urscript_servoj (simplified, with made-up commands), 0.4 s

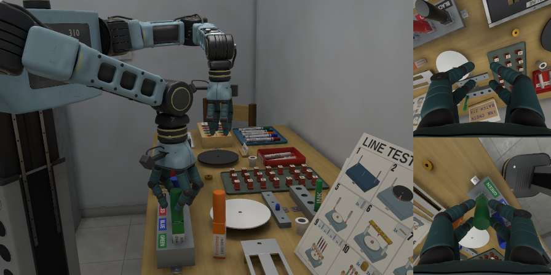R joints 96 19 -116 92 -85 66 74, 464 -47 139, 0 0 -100, -100 7 0, 20, tips 19 -19 131, 19 18 131, -19 18 131, -19 -18 131. L joints 98 66 -104 119 89 -82 -22, 417 255 215, 0 0 -100, -26 96 0, 25, tips 19 21 131, 19 -20 131, -19 -20 131, -19 21 131. Torso joints 774. Base. Camera 865 -627 487, -47 84 -29, 88 48 -2
right: servoj([1.6806, 0.3329, -2.0191, 1.5982, -1.4756, 1.1517, 1.2897])
right: rq_move(208)
right: set_thumb([0.019, -0.019, 0.131])
right: set_index([0.019, 0.018, 0.131])
right: set_middle([-0.019, 0.018, 0.131])
right: set_ring([-0.019, -0.018, 0.131])
left: servoj([1.7134, 1.1543, -1.8149, 2.0751, 1.5606, -1.4396, -0.3893])
left: rq_move(198)
left: set_thumb([0.019, 0.021, 0.131])
left: set_index([0.019, -0.020, 0.131])
left: set_middle([-0.019, -0.020, 0.131])
left: set_ring([-0.019, 0.021, 0.131])
set_torso([0.774])
set_base([0.000, 0.000, 0.0000])

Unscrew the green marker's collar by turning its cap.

right: servoj([1.7056, 0.3165, -2.0550, 1.5941, -1.4465, 1.1252, 2.3953])
right: rq_move(231)
right: set_thumb([0.019, -0.014, 0.131])
right: set_index([0.019, 0.013, 0.131])
right: set_middle([-0.019, 0.013, 0.131])
right: set_ring([-0.019, -0.013, 0.131])
left: servoj([1.7112, 1.1543, -1.8165, 2.0748, 1.5580, -1.4365, -0.3892])
left: rq_move(197)
left: set_index([0.019, -0.021, 0.131])
set_torso([0.775])
set_base([0.000, 0.000, 0.0001])
